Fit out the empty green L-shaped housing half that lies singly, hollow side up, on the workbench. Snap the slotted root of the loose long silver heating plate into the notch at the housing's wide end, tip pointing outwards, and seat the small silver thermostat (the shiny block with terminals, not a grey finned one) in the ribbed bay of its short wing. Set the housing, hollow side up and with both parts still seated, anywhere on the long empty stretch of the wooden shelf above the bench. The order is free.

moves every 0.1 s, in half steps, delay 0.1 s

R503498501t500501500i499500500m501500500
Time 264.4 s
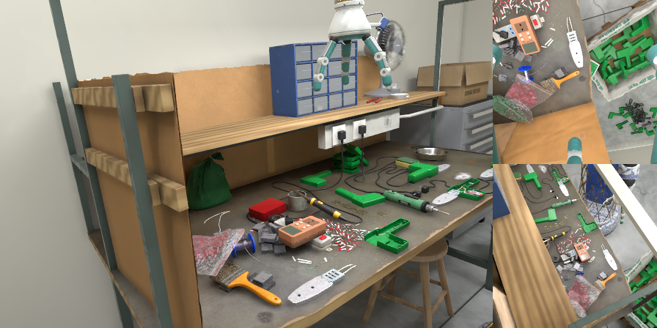C516 R557515444500600500483500401142t500418647i571541647m429541647e622443456

R507494495499502503500t500503501i496498502m504498502
R512492487498508505500t500507502i491495503m509495503
R497502465494514511500t500504501i495497502m505497502
R468518435491522516500t500512503i484491504m516491504
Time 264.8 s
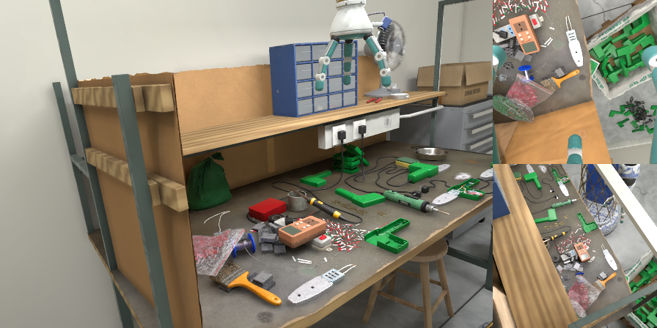C516 R558515443498600499481499402136t500423648i565538649m435538649e623443455

R437530411490526519500t500501498i501501497m499501497
R415532398487526522500t500500498i503502497m497502497
R409528398485526523500t500498497i506503496m494503496
R415518408485522523500t500503499i500500498m500500498
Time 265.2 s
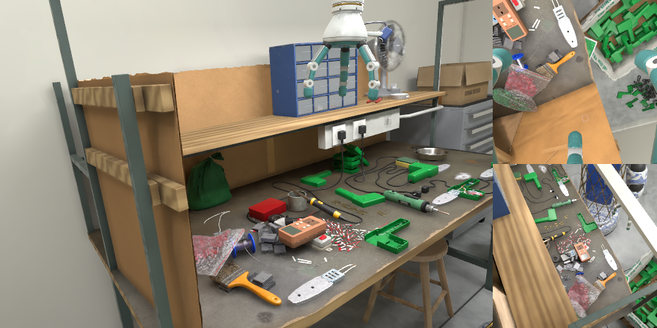C516 R547519428488599495468492406130t500426647i563537648m437537648e620443451

R425508424486518520500t500504500i498498499m502498499
R433506434486516518500t500504501i497498501m503498501
R438504438486514518500t500509501i491495502m509495502
R442502439485514517500t500503500i496498500m504498500
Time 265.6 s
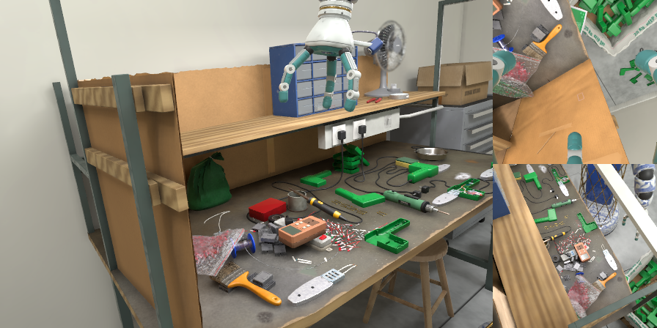C516 R534521415477597491459482410124t500431647i561535647m439535647e612445447

R444498438481516518500
R446496439479518517500t500499499i499499499m501499499
R451490440474522516500t500508499i497498499m503498499
R456482442467528515500
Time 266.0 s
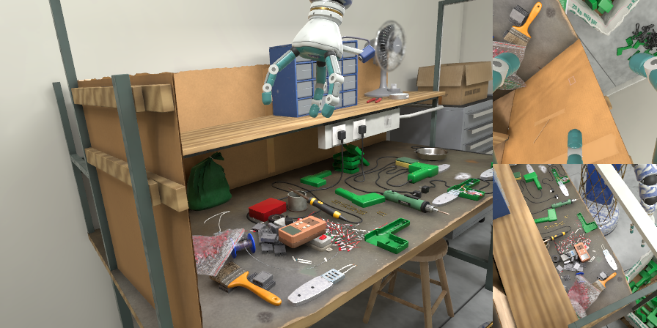C516 R524521405467593485453470417114t500434647i556532647m444532647e607447446

R460472451463536514500t500510500i491495500m509495500
R460462464462542513500t500499501i496498501m504498501
R460456479463546510500t500505501i487493500m513493500
R457454493464548507500t500503500i496498500m504498500
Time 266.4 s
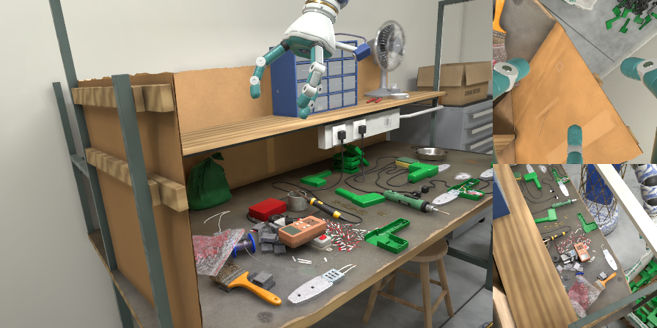C516 R517517397457587475440452435098t500442647i549528647m451528647e605448446

R459456505465548505500t500509499i491495499m509495499
R464462512469546503500t500508500i496497500m504497500
R472468517471542503500t500508500i496497500m504497500
R482478520477536500500t500504500i496498500m504498500
